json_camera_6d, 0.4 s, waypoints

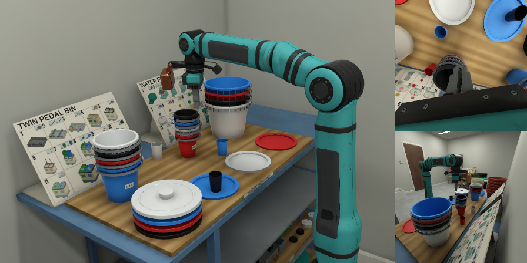R -4 -99 1536, 5 93 37, -11 37 -92, 5. Camera 722, -4 -93 -37
{"arm": {"position": [-0.004, -0.099, 1.536], "rotation": [0.993, -0.001, -0.121, -0.112, 0.372, -0.921], "gripper": 0.005}}

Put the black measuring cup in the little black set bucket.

{"arm": {"position": [0.032, -0.013, 1.413], "rotation": [0.993, 0.006, -0.120, -0.113, 0.370, -0.922], "gripper": 0.007}}
